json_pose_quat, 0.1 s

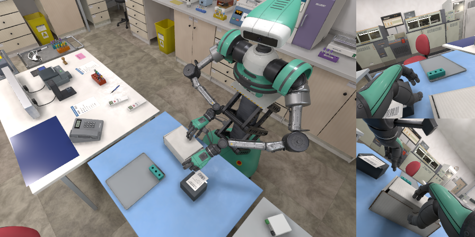R 484 -6 87, 48 0 -88, 88 0 48, 45, tips 14 17 124, 23 77 125, 6 78 125, -10 41 66, -21 39 59. L 628 127 109, 38 -37 -85, -92 -21 -32, 24, tips 15 -27 125, 24 -66 125, 6 -66 125, -10 -40 66, -21 -39 60. Base. Camera 949 535 1070, -36 -55 -75, -82 57 -2
{"right": {"position": [0.484, -0.006, 0.087], "rotation": [0.175, 0.687, 0.683, 0.174], "gripper": 0.045, "thumb": [0.014, 0.017, 0.124], "index": [0.023, 0.077, 0.125], "middle": [0.006, 0.078, 0.125], "ring": [-0.010, 0.041, 0.066], "little": [-0.021, 0.039, 0.059]}, "left": {"position": [0.628, 0.127, 0.109], "rotation": [0.017, 0.727, -0.629, 0.275], "gripper": 0.024, "thumb": [0.015, -0.027, 0.125], "index": [0.024, -0.066, 0.125], "middle": [0.006, -0.066, 0.125], "ring": [-0.010, -0.040, 0.066], "little": [-0.021, -0.039, 0.060]}, "base": [0.000, 0.000, 0.000]}

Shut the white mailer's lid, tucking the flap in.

{"right": {"position": [0.483, -0.005, 0.077], "rotation": [0.182, 0.685, 0.681, 0.184], "gripper": 0.043, "thumb": [0.015, 0.017, 0.124], "index": [0.023, 0.076, 0.125], "middle": [0.006, 0.074, 0.125]}, "left": {"position": [0.596, 0.155, 0.103], "rotation": [-0.087, 0.714, -0.628, 0.298], "gripper": 0.025, "thumb": [0.014, -0.026, 0.125], "little": [-0.021, -0.039, 0.059]}}
